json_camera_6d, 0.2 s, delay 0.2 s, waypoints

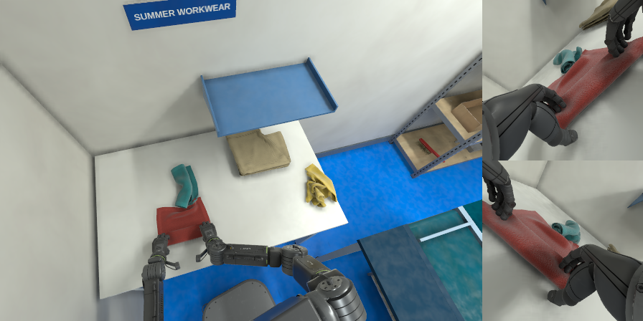R -171 342 1162, -21 36 91, -34 -90 27, 42, tips 13 12 105, 18 67 105, 3 67 105, -11 68 102, -23 68 92. L -332 381 1129, -3 32 95, 16 94 -31, 42, tips 13 -12 104, 18 -67 105, 3 -67 105, -11 -67 102, -23 -69 92. Base. Camera 1214, 6 -47 -88
{"right": {"position": [-0.171, 0.342, 1.162], "rotation": [-0.916, 0.256, -0.309, -0.344, -0.898, 0.274], "gripper": 0.042, "thumb": [0.013, 0.012, 0.105], "index": [0.018, 0.067, 0.105], "middle": [0.003, 0.067, 0.105], "ring": [-0.011, 0.068, 0.102], "little": [-0.023, 0.068, 0.092]}, "left": {"position": [-0.332, 0.381, 1.129], "rotation": [0.987, -0.142, 0.079, 0.159, 0.938, -0.307], "gripper": 0.042, "thumb": [0.013, -0.012, 0.104], "index": [0.018, -0.067, 0.105], "middle": [0.003, -0.067, 0.105], "ring": [-0.011, -0.067, 0.102], "little": [-0.023, -0.069, 0.092]}, "base": [0.000, 0.000, 0.000]}

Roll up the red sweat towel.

{"right": {"position": [-0.171, 0.341, 1.165], "rotation": [-0.916, 0.255, -0.308, -0.344, -0.897, 0.278], "gripper": 0.036, "thumb": [0.013, 0.016, 0.105], "index": [0.017, 0.063, 0.105], "middle": [0.004, 0.063, 0.105], "ring": [-0.010, 0.064, 0.102], "little": [-0.023, 0.066, 0.092]}, "left": {"position": [-0.332, 0.380, 1.130], "rotation": [0.986, -0.143, 0.081, 0.161, 0.935, -0.315], "gripper": 0.035, "thumb": [0.013, -0.017, 0.104], "index": [0.018, -0.063, 0.105], "middle": [0.003, -0.063, 0.105], "ring": [-0.011, -0.063, 0.102], "little": [-0.023, -0.064, 0.091]}, "base": [0.000, 0.000, 0.000]}
